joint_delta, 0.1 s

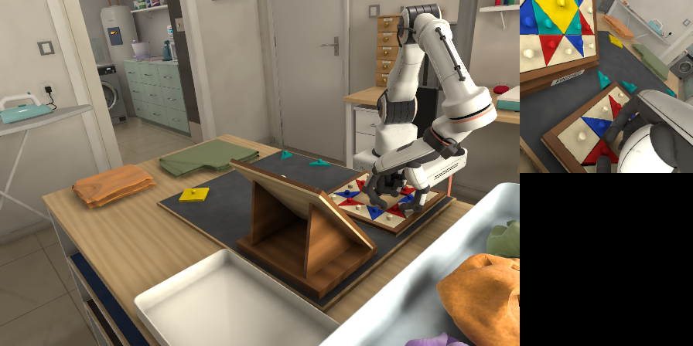R joints -47 29 87 -63 101 96, 530 312 23, 0 1 -100, 32 -95 0, 13, tips 24 43 154, 24 93 157, 9 62 101, -14 57 92, -30 56 83. Torso joints 372. Base. Camera 1251 775 510, -53 -75 -40, -79 61 -10

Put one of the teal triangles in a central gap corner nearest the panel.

R500496497497508492498t500500500i500497500m500500503r500500502l500500501 B500500500
